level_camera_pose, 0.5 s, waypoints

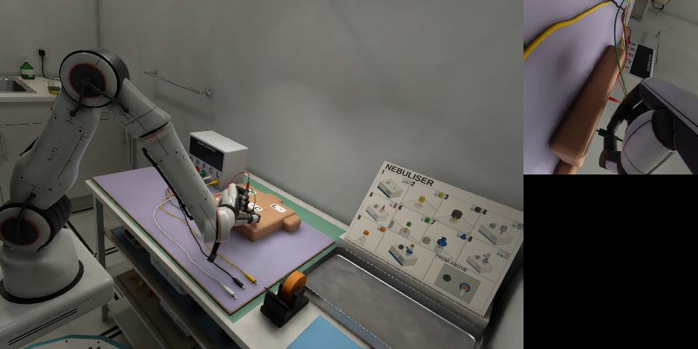R 61 530 899, 76 31 58, -60 -3 80, 0, tips 24 53 155, 26 78 157, 9 64 89, -14 61 79, -32 59 72. Base. Camera 1424, 7 39 92, 99 -16 0
R515632475576531558440497580000t500500500i500500500m500500500r500500500l500500500 B500500500

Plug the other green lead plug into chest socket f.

R515635475576531558440497580000t505524486i505476483l501500501
